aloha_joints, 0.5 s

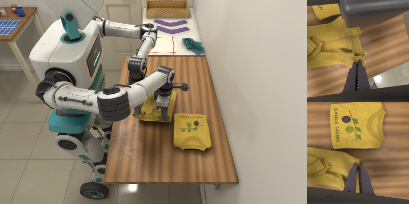R joints 112 28 -117 100 -74 71 74, 462 -121 133, 3 -1 -100, -15 -99 0, 8. L joints 85 3 -85 102 86 -88 90, 329 -98 132, -2 -14 -99, -15 -98 14, 3. Torso joints 358. Base. Camera 458 -787 956, -5 68 -74, 100 7 0
[1.489, 0.044, -1.479, 1.777, 1.502, -1.536, 1.569, 0.02, 1.962, 0.485, -2.047, 1.751, -1.300, 1.236, 1.297, 0.06, 0.358, 0.000, 0.000, 0.000]

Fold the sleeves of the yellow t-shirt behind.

[1.502, 0.205, -1.436, 1.891, 1.556, -1.522, 1.525, 0.01, 1.966, 0.376, -2.000, 1.671, -1.259, 1.267, 1.327, 0.06, 0.359, 0.000, 0.000, 0.000]
